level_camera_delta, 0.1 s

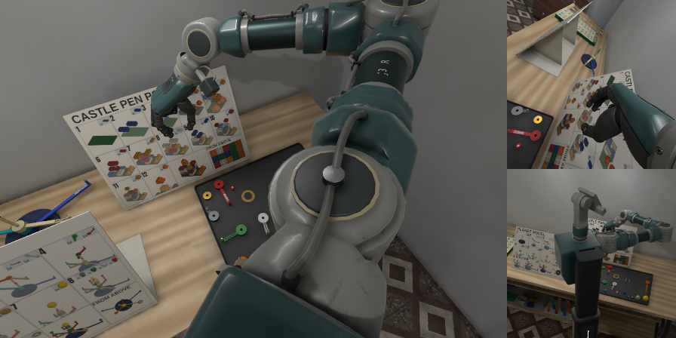R -184 457 402, 1 100 0, -95 1 -31, 33, tips 15 23 124, 24 71 125, 7 70 126, -10 41 66, -22 39 60. Base. Head -62 58. Camera 694, 0 85 53, 100 0 0

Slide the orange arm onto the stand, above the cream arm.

R500500499500500500499t500500500m500500500r500500500l500500500 B498497492
